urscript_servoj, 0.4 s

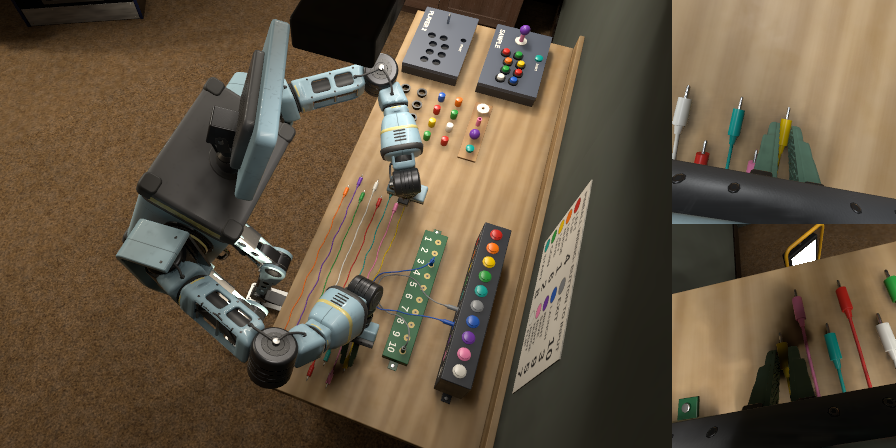R joints 125 25 -118 99 -99 101 -19, 497 -241 16, 2 -62 -79, -100 -3 0, 12. L joints 128 42 -117 105 -98 89 -27, 494 297 15, 0 39 -92, 100 0 0, 12. Torso joints 400. Base. Camera 612 -593 1396, -18 45 -87, 93 36 -1
servoj([2.1779, 0.4349, -2.0561, 1.7251, -1.7295, 1.7575, -0.3246]) # right
rq_move(228) # right
servoj([2.2276, 0.7270, -2.0409, 1.8341, -1.7172, 1.5532, -0.4703]) # left
rq_move(228) # left
set_torso([0.400])
set_base([0.000, 0.000, 0.0000])

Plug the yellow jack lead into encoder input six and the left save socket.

servoj([2.1871, 0.4412, -2.0407, 1.7300, -1.7158, 1.7580, -0.3148]) # right
rq_move(255) # right
servoj([2.2372, 0.7277, -2.0358, 1.8447, -1.7198, 1.5556, -0.4776]) # left
rq_move(254) # left
set_base([0.000, 0.000, -0.0002])
